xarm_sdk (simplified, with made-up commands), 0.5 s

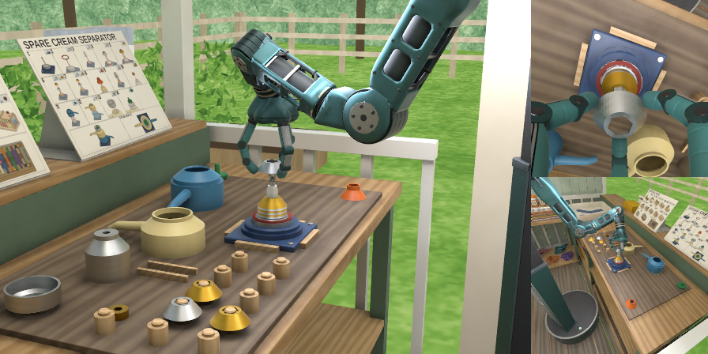R 334 -320 160, 0 0 -100, 66 75 1, 56, tips 0 -35 152, 32 18 152, -32 18 152. Base. Camera 546 991 491, -14 -96 -26, -99 15 0
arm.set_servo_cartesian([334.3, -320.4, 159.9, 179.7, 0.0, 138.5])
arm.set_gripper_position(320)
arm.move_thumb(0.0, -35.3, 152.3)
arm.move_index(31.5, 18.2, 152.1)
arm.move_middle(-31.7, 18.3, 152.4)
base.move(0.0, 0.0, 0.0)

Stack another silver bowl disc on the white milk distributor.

arm.set_servo_cartesian([333.9, -320.6, 105.0, 180.0, 0.0, 137.6])
arm.set_gripper_position(233)
arm.move_thumb(0.0, -33.8, 152.5)
arm.move_index(29.6, 17.4, 152.4)
arm.move_middle(-29.7, 17.5, 152.2)
